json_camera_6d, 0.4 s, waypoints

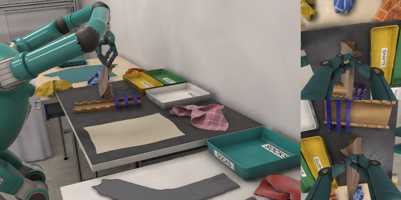R -195 -170 1713, 8 95 30, -97 15 -20, 0, tips 0 -7 145, 12 4 146, -12 4 147. L -228 -218 1876, 8 95 30, 98 -13 16, 0, tips 0 5 143, 12 -6 146, -12 0 144. Base. Camera 498, -8 -95 -30
{"right": {"position": [-0.195, -0.170, 1.713], "rotation": [0.233, 0.273, -0.933, -0.969, 0.149, -0.199], "gripper": 0.000, "thumb": [0.000, -0.007, 0.145], "index": [0.012, 0.004, 0.146], "middle": [-0.012, 0.004, 0.147]}, "left": {"position": [-0.228, -0.218, 1.876], "rotation": [-0.192, -0.283, 0.940, 0.978, -0.133, 0.160], "gripper": 0.000, "thumb": [0.000, 0.005, 0.143], "index": [0.012, -0.006, 0.146], "middle": [-0.012, 0.000, 0.144]}, "base": [0.000, 0.000, 0.000]}

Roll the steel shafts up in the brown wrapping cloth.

{"right": {"position": [-0.182, -0.169, 1.718], "rotation": [0.234, 0.274, -0.933, -0.966, 0.171, -0.192], "gripper": 0.000, "thumb": [0.000, 0.009, 0.137], "index": [0.012, -0.008, 0.140], "middle": [-0.012, -0.008, 0.140]}, "left": {"position": [-0.215, -0.218, 1.879], "rotation": [-0.192, -0.287, 0.938, 0.976, -0.151, 0.154], "gripper": 0.000, "thumb": [0.000, -0.004, 0.139], "index": [0.012, 0.005, 0.141], "middle": [-0.012, 0.004, 0.142]}, "base": [0.000, 0.000, 0.000]}
